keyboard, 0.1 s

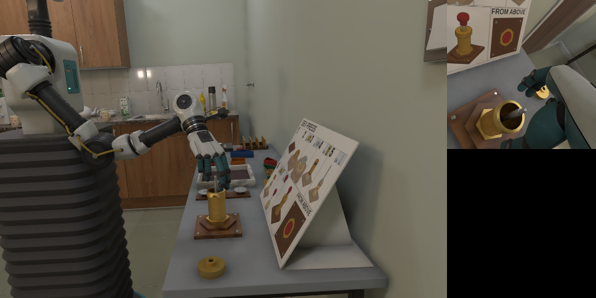R -36 250 765, 1 100 0, 50 0 -87, 75, tips 15 2 125, 24 92 126, 6 91 126, -10 39 65, -22 40 58. Base. Camera 383, -1 21 98, 100 5 0

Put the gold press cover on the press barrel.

> r2 q1 ring 0 1 0
